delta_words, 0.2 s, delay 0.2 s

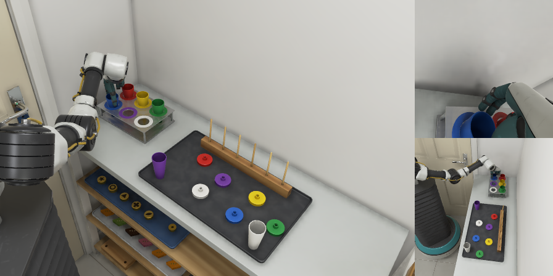R -312 874 1164, 0 100 0, -36 0 93, 55, tips 14 12 124, 24 81 125, 6 82 126, -10 42 59, -22 40 54. Base. Camera 1815, 3 67 74, 100 -5 0

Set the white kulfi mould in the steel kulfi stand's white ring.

R right 16 up 33 near 11 cw 4 open 1t500499500i500501500m500501500r500499505l501499504 B500500500
